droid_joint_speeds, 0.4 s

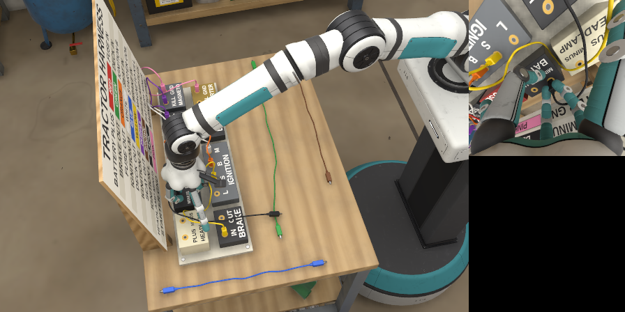R joints -10 63 49 -1 62 10, 798 126 90, 11 0 -99, 99 0 11, 19, tips 0 -18 147, 113 -37 129, 11 13 146, -11 13 146, -112 -36 129. Torso joints 745. Base. Camera 732 747 1171, -6 -55 -84, -98 18 -5

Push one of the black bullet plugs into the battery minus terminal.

[0.00, -0.01, 0.03, 0.00, -0.02, 0.00, 0.89, 0.000, 0.000, 0.000, 0.000, 0.000, 0.000, -0.002, 0.009, 0.003, 0.003, 0.004, 0.001, 0.000, 0.000, 0.000, 0.000, 0.000, 0.000, 0.000]
